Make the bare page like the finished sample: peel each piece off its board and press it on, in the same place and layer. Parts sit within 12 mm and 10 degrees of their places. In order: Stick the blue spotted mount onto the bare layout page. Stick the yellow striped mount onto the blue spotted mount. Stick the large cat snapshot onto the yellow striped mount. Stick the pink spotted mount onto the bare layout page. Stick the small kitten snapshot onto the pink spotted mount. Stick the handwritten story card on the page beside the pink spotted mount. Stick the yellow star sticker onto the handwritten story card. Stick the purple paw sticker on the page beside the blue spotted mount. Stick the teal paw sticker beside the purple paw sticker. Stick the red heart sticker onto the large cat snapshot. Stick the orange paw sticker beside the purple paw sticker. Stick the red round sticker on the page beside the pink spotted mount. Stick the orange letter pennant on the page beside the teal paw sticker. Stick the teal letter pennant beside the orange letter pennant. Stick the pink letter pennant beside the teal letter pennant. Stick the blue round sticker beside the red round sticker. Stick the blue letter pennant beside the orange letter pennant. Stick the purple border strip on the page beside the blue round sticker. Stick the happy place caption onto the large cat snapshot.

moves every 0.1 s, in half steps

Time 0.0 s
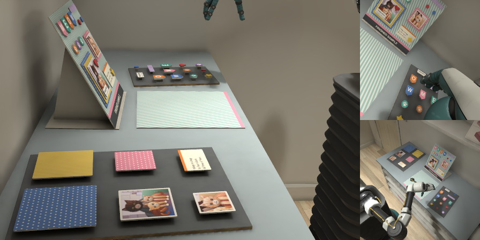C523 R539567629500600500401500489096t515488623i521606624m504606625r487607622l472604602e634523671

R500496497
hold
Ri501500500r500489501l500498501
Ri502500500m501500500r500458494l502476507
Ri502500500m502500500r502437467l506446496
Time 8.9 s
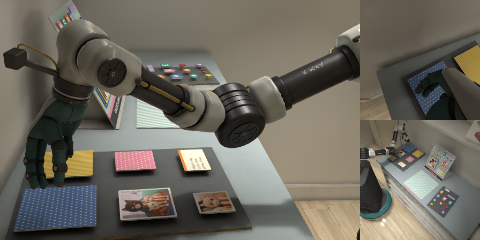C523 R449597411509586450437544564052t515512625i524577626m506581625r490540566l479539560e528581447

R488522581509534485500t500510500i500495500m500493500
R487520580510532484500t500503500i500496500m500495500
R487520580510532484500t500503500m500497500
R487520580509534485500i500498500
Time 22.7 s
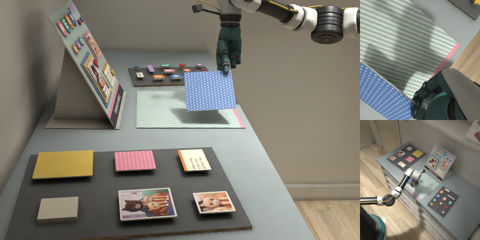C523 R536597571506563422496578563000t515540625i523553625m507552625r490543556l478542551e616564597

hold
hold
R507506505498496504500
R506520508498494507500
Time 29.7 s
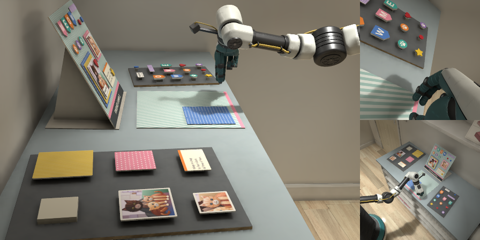C523 R536612606501600492510508599018t515530625i523564625m506564625r490540566l478539559e615577584

R523496594511512501500
R521498575510510500500
R517498553508506501500
R512496531506504501500
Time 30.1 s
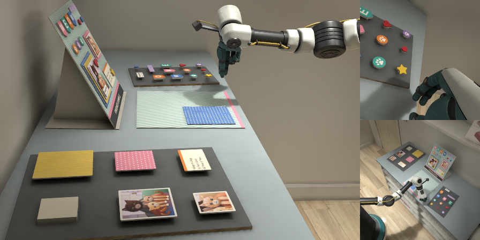C523 R540612623500600499517501599018t515531625i523564625m506564625r490540566l478539559e617574593

hold
hold
hold
hold
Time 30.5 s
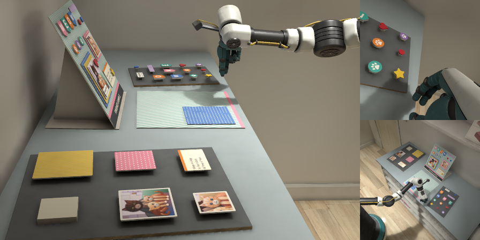C523 R540612624500600500518500598018t515531625i523564625m506564625r490540566l478539559e617574593

hold
R507498499
R508498497
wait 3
Rt500498501i501504501
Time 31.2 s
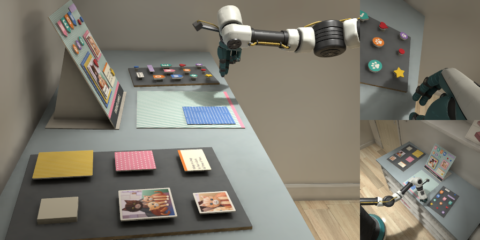C523 R540612624500600500518500598018t515531625i523564625m506564625r490540566l478539559e617574594

Rt500483502i501521501m500511501r500499505l501499501
Rt500459498i500541496m500535499r498509529l501499516
Rt500444487i499554485m499553490r496544548l497520540
Rt500454482i497544481m498551482r493581534l492563538
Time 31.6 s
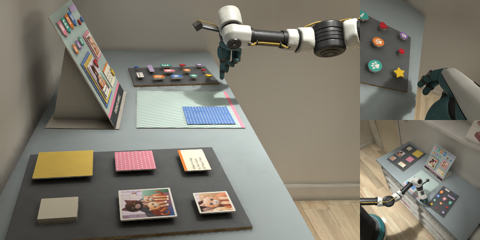C523 R540612624500600500518500598095t515492624i524605622m506598624r488551598l479540580e617574594

Rt499472483m498531485r499573510l489583506
Rt500489490m499514491r502547490l491562484
Rr503519491l499524484
Rl501507492
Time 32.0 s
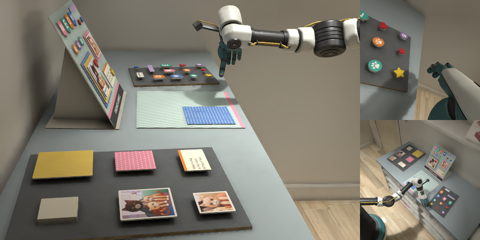C523 R540612624500600500518500598096t515464607i521629607m504630609r487628607l468622588e617574594

Rl502504495 B502500501
Rl500503497 B506500503
R504496499l500501499 B513500506
B520500509
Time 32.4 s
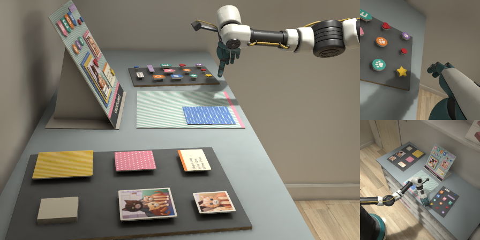C523 R538612621500600500517500599096t515464606i521630607m504630609r487631605l469625583e615574591

B527500512
B533500515
B538501518
B542501520
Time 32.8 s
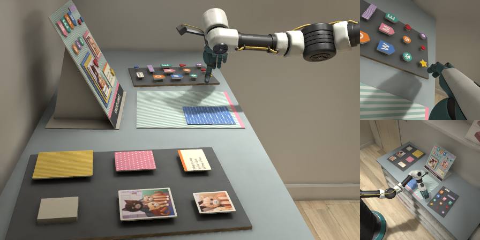C523 R524612603500600500513500599096t515464606i521630607m504630609r487631605l469625583e603574576

B546501522
B549501524
B550501524
B552501524
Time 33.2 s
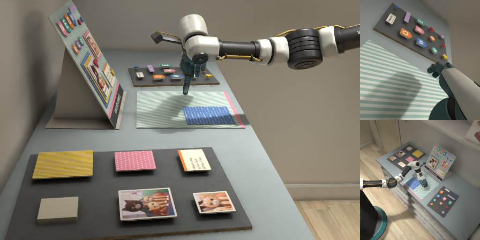C523 R506612575500600500506500600096t515464606i521630607m504630609r487631605l469625583e586574553

B552501524
B550501524
B549500524
B547500522
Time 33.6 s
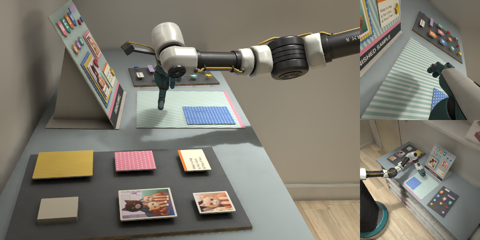C523 R488612543500600500499500600096t515464606i521630607m504630609r487631605l469625583e570574528

B542501520
B538501518
B532500515
B526500512
